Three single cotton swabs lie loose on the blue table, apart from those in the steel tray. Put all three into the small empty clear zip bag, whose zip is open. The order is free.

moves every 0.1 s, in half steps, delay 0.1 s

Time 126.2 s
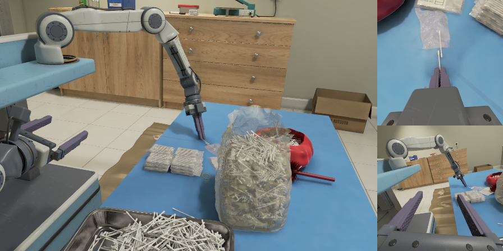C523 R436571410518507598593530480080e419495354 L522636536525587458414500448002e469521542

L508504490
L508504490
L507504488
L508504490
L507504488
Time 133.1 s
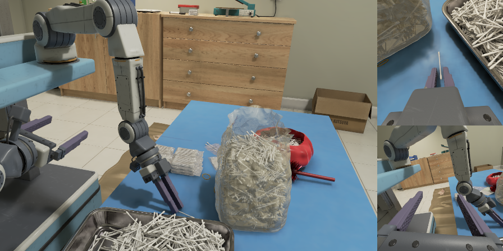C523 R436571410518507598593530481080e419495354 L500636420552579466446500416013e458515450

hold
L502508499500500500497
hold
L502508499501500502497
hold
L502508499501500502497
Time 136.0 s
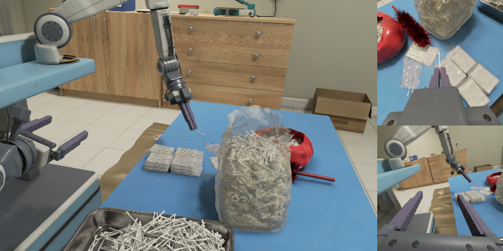C523 R436571410518507598593530480080e419495354 L513608504540578452423500436002e466490527

L534522658501516502500
L533542652501516502500
L527574632501516502500
L523596606503514501500
L516598573502510499500
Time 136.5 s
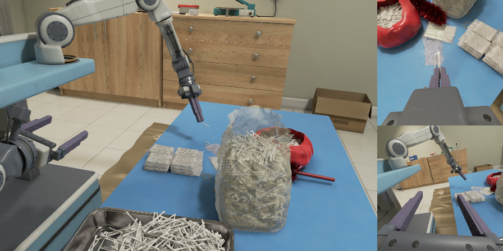C523 R436571410518507598593530480080e419495354 L519618534533579448416499446002e465508546

L511582547502508499500
L506552525
hold
L502510503
hold
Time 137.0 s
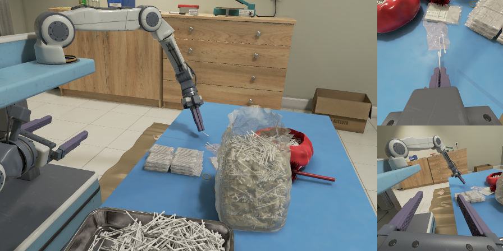C523 R436571410518507598593530480080e419495354 L520629541532579447414500449002e465521550

hold
hold
L510518489504500502500
L518530479508500505500
L518538477509500506500
L514534484
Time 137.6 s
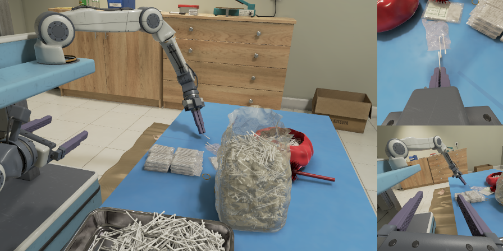C523 R436571410518507598593530480080e419495354 L522632538530581450414500449002e467523547

L507530493504500502500
L503526498
L503518501
hold
L502508499
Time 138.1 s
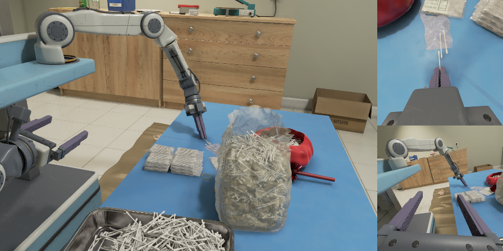C523 R436571410518507598593530480080e419495354 L523636537529582451414500449002e468526546

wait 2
L503506498
L506506494
L508504490
L509504487
L507504488
L508504490
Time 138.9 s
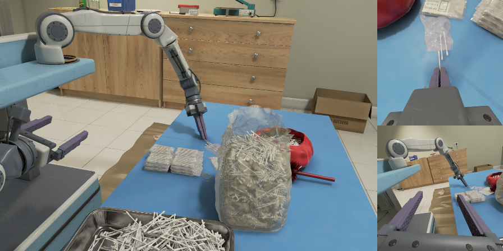C523 R436571410518507598593530480080e419495354 L524636536529582451414500449002e468526545

L506504491
L506504491
L506504491
L508504490
hold
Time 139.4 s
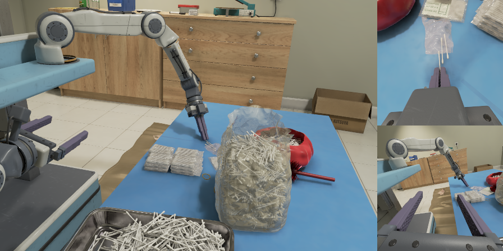C523 R436571410518507598593530480080e419495354 L525636534529582451414500449002e469526543

hold
hold
hold
hold
L504504495497500499500
L508502490493500497500
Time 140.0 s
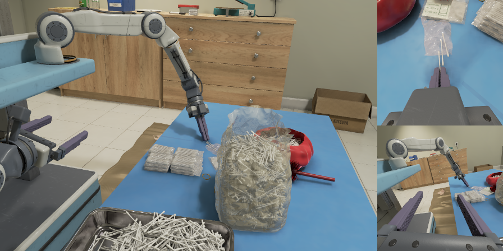C523 R436571410518507598593530480080e419495354 L526636533529582451414500449002e469526543

L510502486
L513502483
L513502483499500498500
L513502483
L513502483
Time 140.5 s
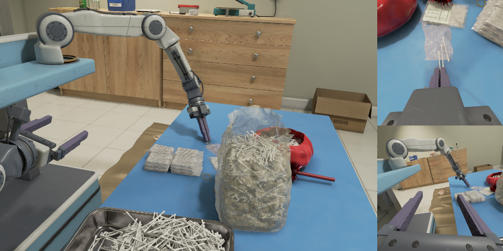C523 R436571410518507598593530480080e419495354 L528636530531580449414500449002e470527542

L513504480
L513506480
L511506481
L509506487
L505506492
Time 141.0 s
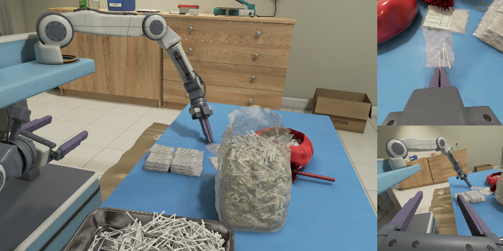C523 R436571410518507598593530481080e419495354 L530635526531580449414500449002e471527539

hold
hold
hold
L502506499500500500512
hold
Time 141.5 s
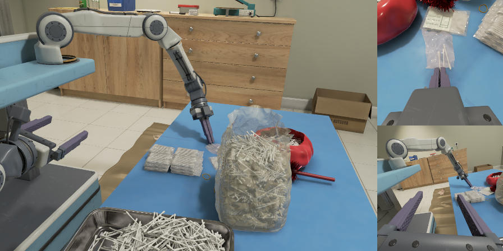C523 R436571410518507598593530480080e419495354 L530635526531580449414500449002e471527539

hold
hold
hold
hold
L500504500
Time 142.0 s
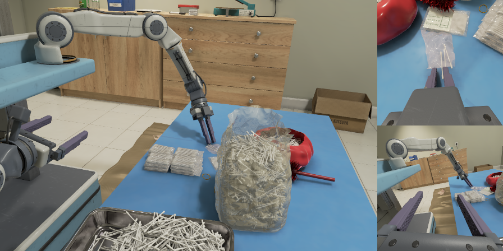C523 R436571410518507598593530480080e419495354 L530635525531580449414500449014e471527539

L499494506
L495482510
L494474516
L492474514500498500500
L499482510501490502500
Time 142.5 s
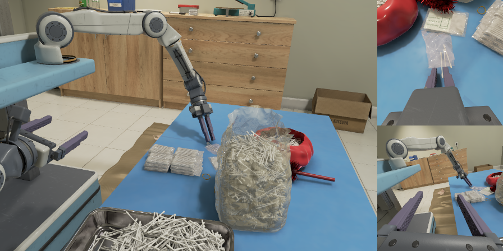C523 R436571410518507598593530481080e419495354 L529632527531580449414500448014e471522540

L505488504501480502500
L512490500502468503500
L511492498502460503500
L510492501505456504500
L508494502509456506500
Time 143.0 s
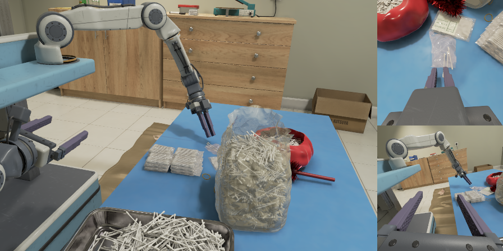C523 R436571410518507598593530481080e419495354 L530628528539581457426500433014e471515538

L508494502512456507500
L507494503513456509500
L506496501514458510500
L504496502515458512500
L504498502515458512500
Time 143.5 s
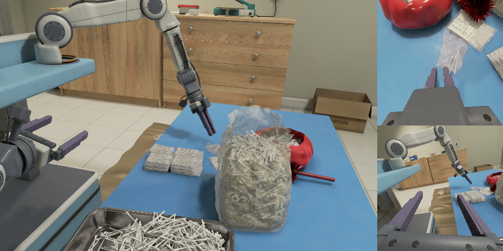C523 R436571410518507598593530481080e419495354 L532626528545586478451503413014e472507530

L505496504515458512500
L504498502515458512500
L506498501515458512500
L504500500511458514500
L506502498510458515500
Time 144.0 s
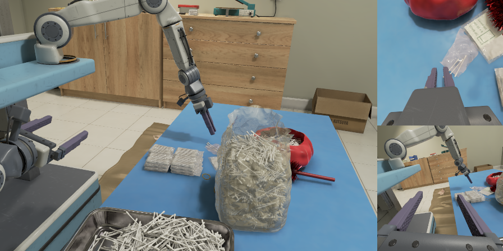C523 R436571410518507598593530480080e419495354 L532625529541591501480510402014e474503520

L505506497507458515500
L505508497504456514500
L505510497500456514500
L504510495497456514500
L501512494492458514500
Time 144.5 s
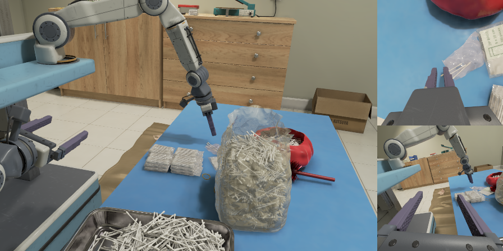C523 R436571410518507598593530480080e419495354 L532626528528595515511513401014e476506513

L500514493490458514500
L501514494486458511500
L500514493483458511500
L500514493481460512500
L501514490479462511500
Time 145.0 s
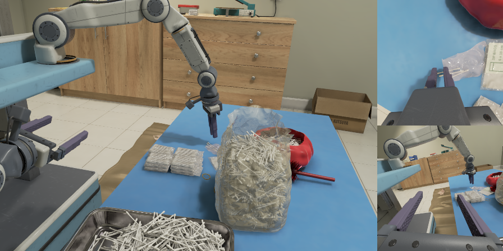C523 R436571410518507598593530480080e419495354 L532628527514598513540506409014e477511513

L502516489476464511500
L504514488476466511500
L504514488478470510500
L505512490481476507500
L503510493488486503500
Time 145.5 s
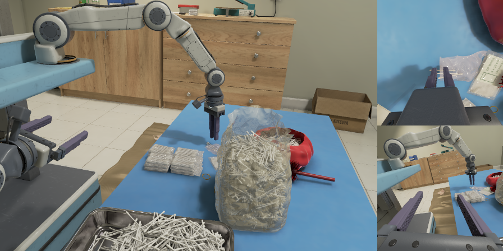C523 R436571410518507598593530480080e419495354 L533630524505600499562496422014e478518517

hold
hold
hold
L496506498496508498540
L490506495492518495540
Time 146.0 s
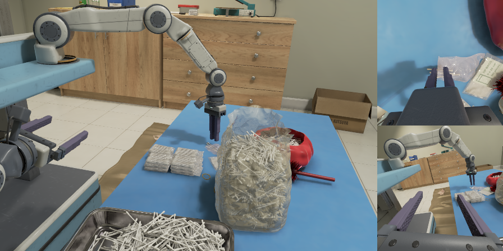C523 R436571410518507598593530480080e419495354 L533631524504600495565493425014e478518518

L484508494491524494540
L484508494491526494533
L488510493492520495500
L492514495493514497500
L496518498496508498500
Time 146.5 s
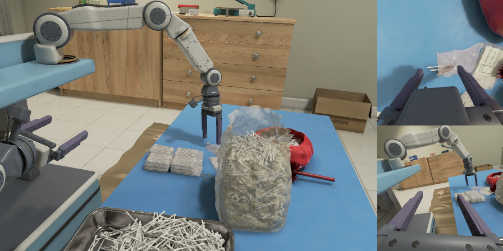C523 R436571410518507598593530481080e419495354 L530632522507599488552486416080e477516520

L499522498
L502522499
L503522501
hold
L501512502
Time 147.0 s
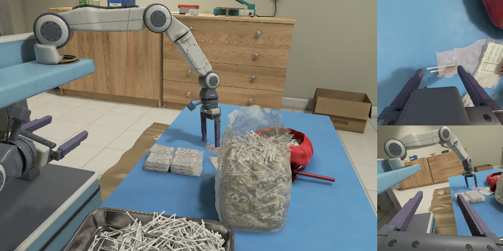C523 R436571410518507598593530480080e419495354 L529635522508599487550485415079e477519520

hold
hold
L507508496
L509508492
L511508488
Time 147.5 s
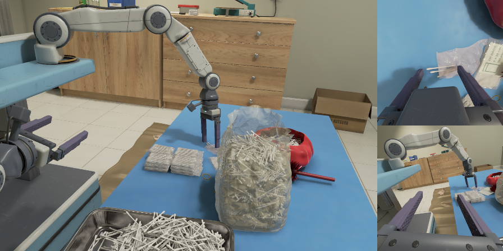C523 R436571410518507598593530481080e419495354 L529635522507599488550486415080e477519520

L513508487
L510508486
L510508486
L510508486
L510508486
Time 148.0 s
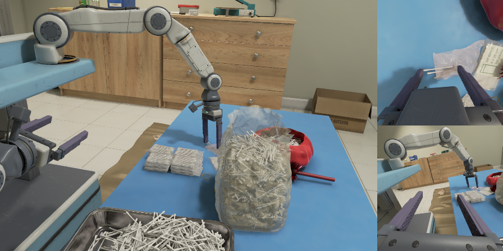C523 R436571410518507598593530480080e419495354 L531635520507599488550486415080e478520518

R501502502 L509508487
L509508487
L508508486
R502504499 L509508487
hold
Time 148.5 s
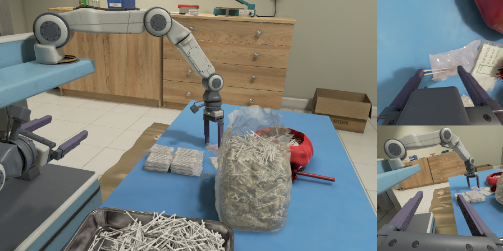C523 R436571410518507598593530480080e419495354 L532635518507599488550486415080e478521517

hold
L504508495
hold
hold
L505508497497492499500
L506508501497484499500
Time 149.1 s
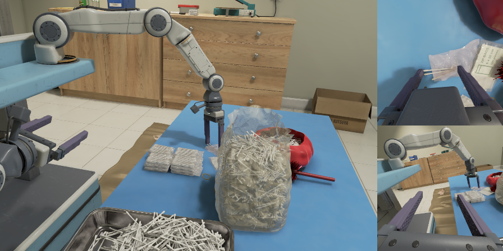C523 R436571410518507598593530480080e419495354 L532635518507599488551486415080e478521517

L506508506497476499500
L505508508497472499500
L504508507497472499500
L502508506498476501500
L500510504501484502500
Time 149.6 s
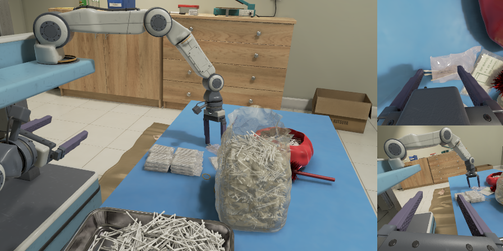C523 R436571410518507598593530480080e419495354 L534635519510599489565485425079e478521517

L498512501503492505500
L497512499507498507500
L499514498508498509500
L499514498508498509500
hold
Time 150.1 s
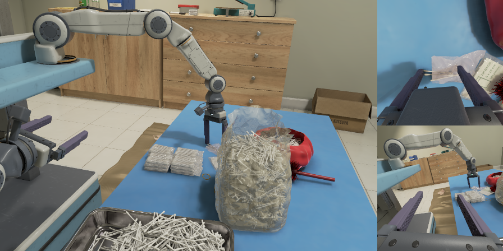C523 R436571410518507598593530481080e419495354 L534636519506600494568492427080e478523515

L500510500502500503500
L498508501501500502500
hold
hold
hold
L500508500498498501497
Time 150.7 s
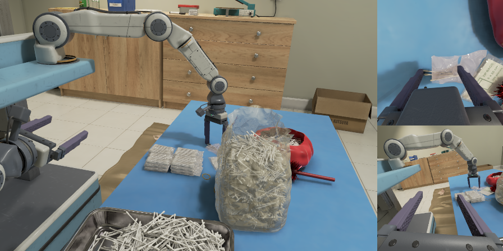C523 R436571410518507598593530480080e419495354 L534636519504600496568494427079e479524514

L502508499
L503508498498498501497
L504508495500498500500
L506508494499498498500
hold
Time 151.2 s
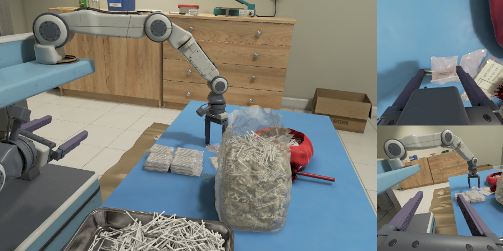C523 R436571410518507598593530481080e419495354 L534637519503600497569495427074e479525514

hold
hold
L505508497497498499497
hold
L505508497497496499497
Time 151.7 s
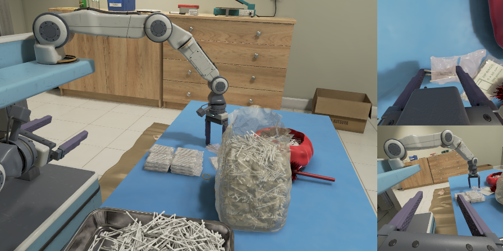C523 R436571410518507598593530480080e419495354 L534637519503600497569495428072e479525514

L505508497498496497500
L504508495498496497497
hold
L504508495
L504508495497498499500
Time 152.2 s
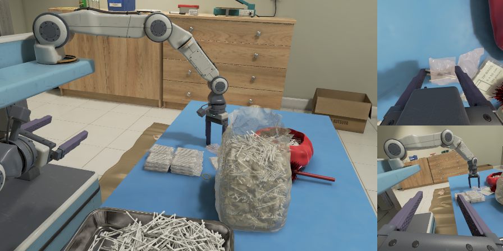C523 R436571410518507598593530480080e419495354 L534637519504600497570495429068e479525514

hold
hold
hold
hold
L501506497
L500502500
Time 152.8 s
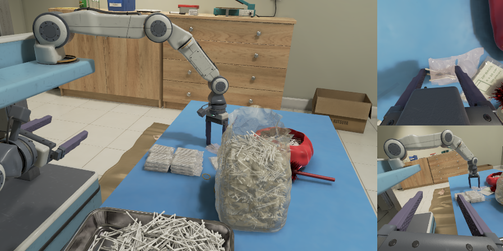C523 R436571410518507598593530480080e419495354 L534637519504600496571495430068e479525514

L500498500
L498490501
L499484503
L499482503
L501488502
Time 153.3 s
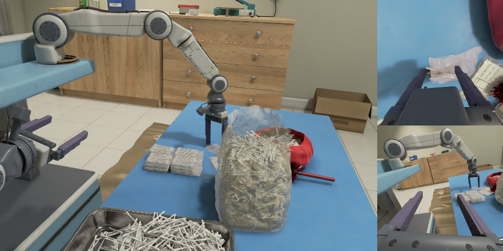C523 R436571410518507598593530480080e419495354 L534634519504600496571494430067e478522515

hold
hold
hold
L502506503500508500500
L502508506500518500500
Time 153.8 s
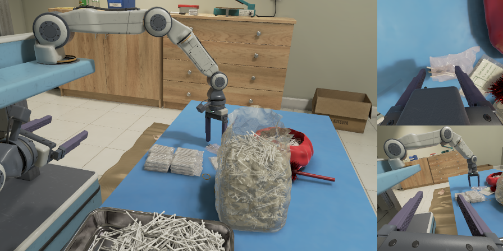C523 R436571410518507598593530481080e419495354 L534633519504600495571494430067e478521515

L501508509500524500500
L503508508500524500500
L502510506500516500500
L502514503501510502500
L501516502
